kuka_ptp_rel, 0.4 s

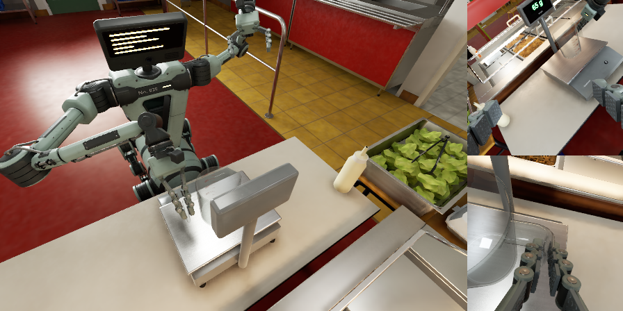R joints 92 37 -74 112 -124 91 69, 639 -101 924, 70 0 -72, 0 -100 0, 9. L joints 95 120 -30 130 -42 73 -11, 303 313 1139, 79 -41 -45, -55 -81 -22, 116. Torso joints 233. Camera 960 -174 1460, -58 39 -72, 52 85 4

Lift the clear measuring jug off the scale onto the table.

R: PTP_REL {A1 0.13, A2 13.10, A3 3.37, A4 2.21, A5 6.75, A6 -5.66, A7 -11.07}
R: GRIP(0.0)
L: PTP_REL {A1 -0.16, A2 -0.12, A3 0.19, A4 -0.10, A5 -0.04, A6 0.05, A7 0.08}
